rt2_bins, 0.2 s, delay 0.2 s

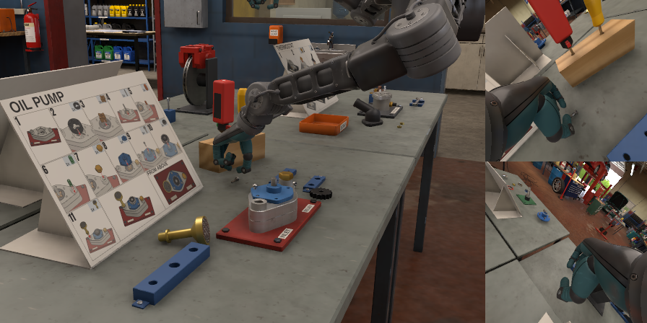R 441 -417 388, 1 -1 -100, 100 2 1, 13, tips 17 27 107, 17 67 108, 6 43 74, -10 41 66. L 488 270 24, 0 0 -100, -82 57 0, 8, tips 17 -31 106, 18 -63 108, 7 -44 74, -10 -40 66. Base. Camera 397 1468 417, 6 -96 -29, -100 -6 1

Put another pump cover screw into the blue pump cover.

0 128 128 128 128 128 128 222 128 128 128 128 128 128 128 128 128 128 128 128 127 128 123 128 128 128 235 128 128 128 128 128 128 128 128 128 128 128 128 128 128 128
